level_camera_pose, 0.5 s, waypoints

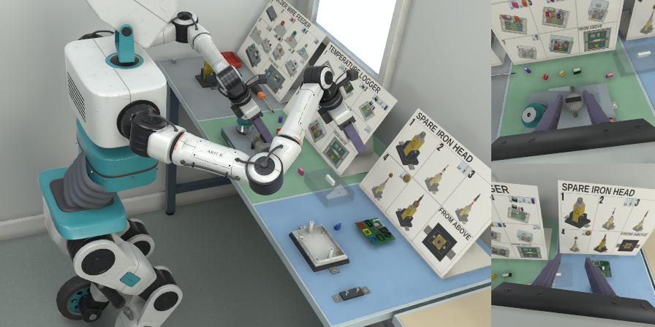R 398 947 1474, 56 81 17, 29 0 -96, 60. L 161 1088 1697, 50 84 21, 39 0 -92, 51. Base. Camera 1172, 5 58 81, 100 -9 0
R599737619556581517529500404060 L540772674550584521539500408051 B500500500

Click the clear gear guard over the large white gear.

L535753672550584522539501408100
